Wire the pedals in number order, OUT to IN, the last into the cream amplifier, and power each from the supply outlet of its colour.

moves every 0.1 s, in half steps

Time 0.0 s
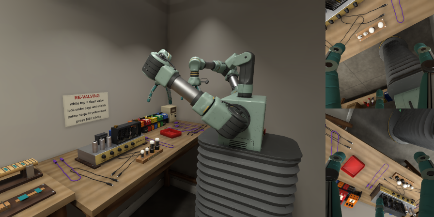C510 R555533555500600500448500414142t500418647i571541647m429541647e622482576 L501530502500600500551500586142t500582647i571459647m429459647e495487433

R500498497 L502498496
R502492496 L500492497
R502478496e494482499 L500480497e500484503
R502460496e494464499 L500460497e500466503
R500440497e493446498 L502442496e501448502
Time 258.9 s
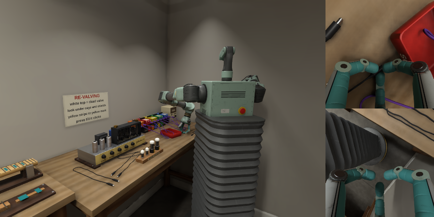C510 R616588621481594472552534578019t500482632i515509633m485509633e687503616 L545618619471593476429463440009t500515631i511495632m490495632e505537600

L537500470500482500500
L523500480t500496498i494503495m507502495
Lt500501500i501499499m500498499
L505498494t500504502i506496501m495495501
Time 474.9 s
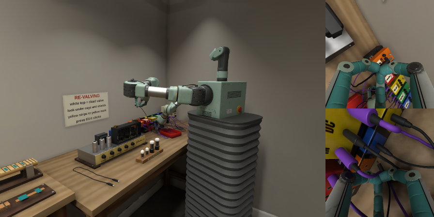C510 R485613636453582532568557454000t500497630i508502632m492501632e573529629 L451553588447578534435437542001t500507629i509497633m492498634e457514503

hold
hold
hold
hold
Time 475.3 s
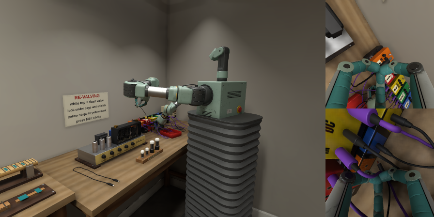C510 R485613636453582532568557454000t500497630i508502632m492501632e573529629 L451553588447578534435437542001t500507629i509497633m492498634e457514503

hold
hold
hold
hold
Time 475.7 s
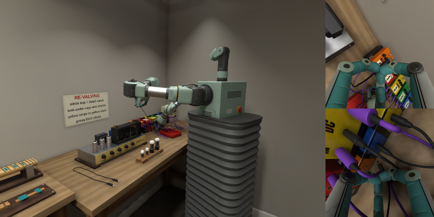C510 R485613636453582532568557454000t500497630i508502632m492501632e573529629 L451553588447578534435437542001t500507629i509497633m492498634e457514503

hold
hold
hold
hold
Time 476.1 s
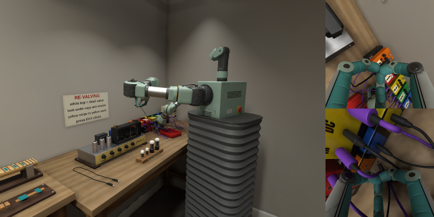C510 R485613636453582532568557454000t500497630i508502632m492501632e573529629 L451553588447578534435437542001t500507629i509497633m492498634e457514503

hold
hold
hold
hold
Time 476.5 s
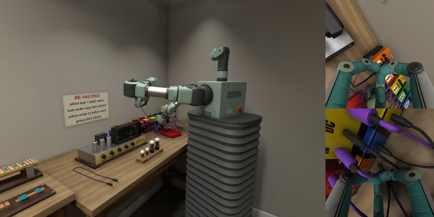C510 R485613636453582532568557454000t500497630i508502632m492501632e573529629 L451553588447578534435437542001t500507629i509497633m492498634e457514503

hold
hold
hold
hold
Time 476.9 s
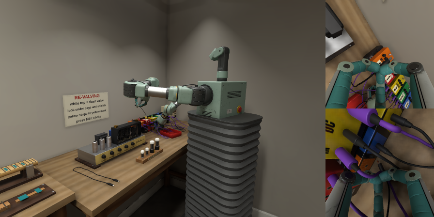C510 R485613636453582532568557454000t500497630i508502632m492501632e573529629 L451553588447578534435437542001t500507629i509497633m492498634e457514503

hold
hold
hold
hold
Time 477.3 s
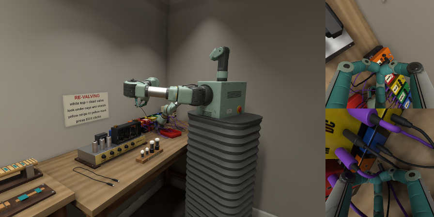C510 R485613636453582532568557454000t500497630i508502632m492501632e573529629 L451553588447578534435437542001t500507629i509497633m492498634e457514503

hold
R506496498
R509494496
R516488491
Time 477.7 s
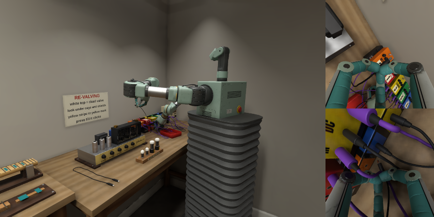C510 R486613635453582532568557454000t500497630i508502632m492501632e574528629 L451553588447578534435437542001t500507629i509497633m492498634e457514503

R522482486 L504494499
R528470484 L511484494502500496500
R533458480 L519468488504502492500
R537442480 L532442479506502485500
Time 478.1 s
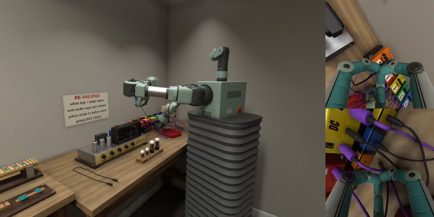C510 R489609633452582532568557454000t500497630i508502632m492501632e576525631 L452552588449579535434438542001t500507629i509497633m492498634e457513502

R541430482t500508494 L543418470509504478500
R549418488t500503497i488496491m512497491 L552398463511504474500
R555408496t500493501i499502497m501503497 L559388458513504470500
R565400506t500486503i506507500m494507500 L562384459514504469500
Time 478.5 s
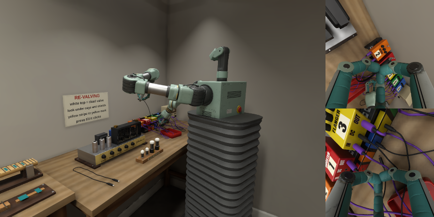C510 R496597631452582532568557454000t500495630i509502632m491502632e582514635 L459538583460582541427445540001t500507629i509497633m492498634e458505495

R572396516t500487503i507507500m493507500 L563386458514504469500
R573402520 L562396453514504469500
R567412522 L562410446514506469500
R553432518t500499500m499501501 L562430436513506470500
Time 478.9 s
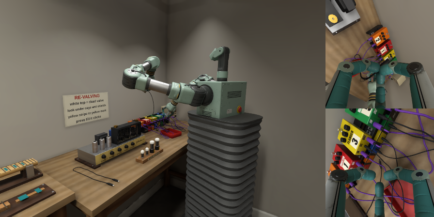C510 R507582634452582532568557454019t500482633i515509632m485508632e593501639 L469521576476584548419455537001t500507629i509497633m492498634e460498487

R538450511 L562446429512504473500
R522470506 L562458423511504474500
L562464423510504477500
L562472423508504481500
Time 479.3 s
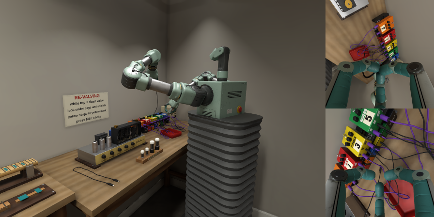C510 R512576635452582532568557454020t500482633i516509632m484509633e598496640 L479513564489583555414464536001t500507629i509497633m492498634e461498475

L562478426508502487500
L562486429504502492500
L562492429
L558496431
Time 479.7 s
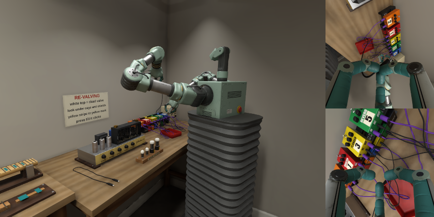C510 R512575636453582532568557454020t500482633i516509632m485509633e599496640 L489511552494581558412468536001t500507629i509497633m492498634e464499466

L555498436
L543498448
L532498463
L520498477
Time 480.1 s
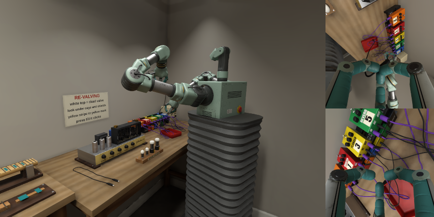C510 R512575636453582532568557454020t500482633i516509632m485509633e599496640 L496511543495581558412468536001t500507629i509497633m492498634e466499460

hold
hold
hold
hold
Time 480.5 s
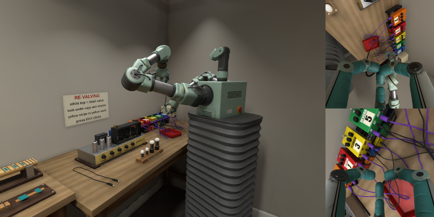C510 R512576636453582532568557454020t500482633i516509632m485509633e599496640 L497511542495582558412469537001t500507629i509497633m492498634e466499460

hold
hold
hold
hold
